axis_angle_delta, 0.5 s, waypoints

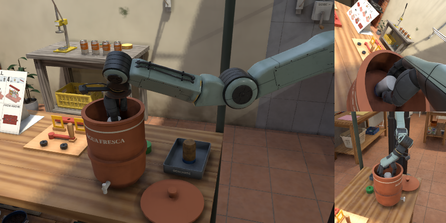R 836 -52 228, 0 0 -100, 23 -97 0, 44, tips 19 24 149, 31 87 150, 8 87 150, -14 51 68. Camera 666 775 681, -1 -89 -45, -100 2 -1

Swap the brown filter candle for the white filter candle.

position: 0.0 0.0 0.0; rotation: -0.03 0.09 -1.00 5.1; gripper: 4.8; thumb: 0.0 -0.2 0.0; index: 0.0 0.2 0.0; middle: 0.0 0.2 0.0; ring: 0.0 0.0 0.0
